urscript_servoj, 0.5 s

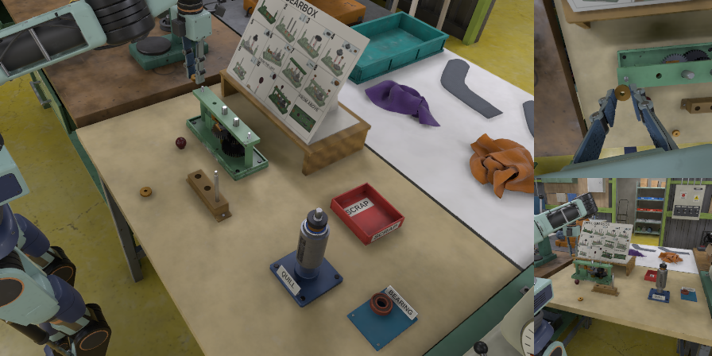R joints -150 -72 -104 79 -69 81 -140, 612 76 176, 0 0 -100, 9 -100 0, 27. Torso joints 442. Base. Camera 65 -837 826, 48 52 -71, 76 -64 5
servoj([-2.6122, -1.2518, -1.8137, 1.3794, -1.2025, 1.4087, -2.4498])
rq_move(206)
set_torso([0.442])
set_base([0.000, 0.000, 0.0000])

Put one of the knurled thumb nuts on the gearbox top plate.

servoj([-2.6166, -1.2690, -1.8201, 1.3385, -1.2205, 1.4113, -2.5608])
rq_move(222)
set_torso([0.441])
